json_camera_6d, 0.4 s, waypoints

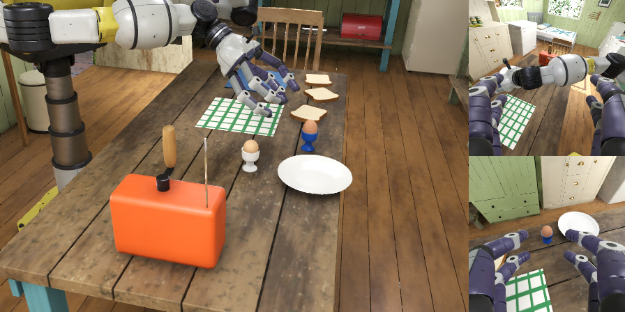R 135 -173 1364, 70 71 -4, -48 43 -77, 88, tips 29 -57 235, 29 57 235, -29 56 234, -29 -56 235. L -171 -537 1439, 7 80 -59, -98 -5 -18, 202, tips 29 117 235, 29 -117 234, -29 -117 234, -29 117 234. Camera 1427, 2 -87 -50
{"right": {"position": [0.135, -0.173, 1.364], "rotation": [0.529, -0.558, -0.639, -0.478, 0.426, -0.768], "gripper": 0.088, "thumb": [0.029, -0.057, 0.235], "index": [0.029, 0.057, 0.235], "middle": [-0.029, 0.056, 0.234], "ring": [-0.029, -0.056, 0.235]}, "left": {"position": [-0.171, -0.537, 1.439], "rotation": [0.180, -0.597, -0.782, -0.981, -0.053, -0.185], "gripper": 0.202, "thumb": [0.029, 0.117, 0.235], "index": [0.029, -0.117, 0.234], "middle": [-0.029, -0.117, 0.234], "ring": [-0.029, 0.117, 0.234]}}

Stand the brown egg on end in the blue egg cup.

{"right": {"position": [0.121, -0.192, 1.362], "rotation": [0.542, -0.545, -0.639, -0.479, 0.425, -0.768], "gripper": 0.088, "thumb": [0.029, -0.057, 0.235], "index": [0.029, 0.057, 0.235], "middle": [-0.029, 0.056, 0.235], "ring": [-0.029, -0.056, 0.235]}, "left": {"position": [-0.171, -0.537, 1.439], "rotation": [0.180, -0.595, -0.784, -0.981, -0.051, -0.187], "gripper": 0.202, "thumb": [0.029, 0.117, 0.235], "index": [0.029, -0.117, 0.234], "middle": [-0.029, -0.117, 0.234], "ring": [-0.029, 0.117, 0.234]}}
